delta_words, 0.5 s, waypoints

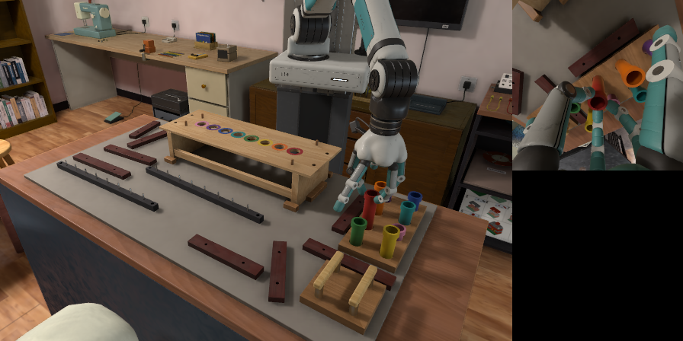R 255 449 680, 0 100 0, 82 0 -57, 25, tips 0 -20 146, 106 -35 135, 12 17 146, -12 17 146, -106 -35 135. Base. Camera 571, 0 50 87, 100 0 0

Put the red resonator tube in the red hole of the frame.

R left 5 up 45 away 7 close 14t500524485i493503505m487481487r513481487l507503505
